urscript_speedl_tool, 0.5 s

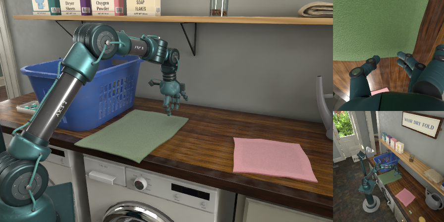R 25 418 1142, 7 99 11, 43 -13 89, 42, tips 0 -31 144, 35 102 129, 12 29 146, -12 29 146, -35 102 129. Camera 1418, 0 35 94, 100 0 0

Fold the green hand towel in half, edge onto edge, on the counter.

speedl(in_tool([-0.036, 0.110, 0.059, 0.06, 0.00, 0.01]), a=5)
rq_move(169)
set_thumb([0.000, 0.000, 0.000])
set_index([0.000, 0.000, 0.000])
set_middle([0.000, 0.000, 0.000])
set_ring([0.000, 0.000, 0.000])
set_little([0.000, 0.000, 0.000])
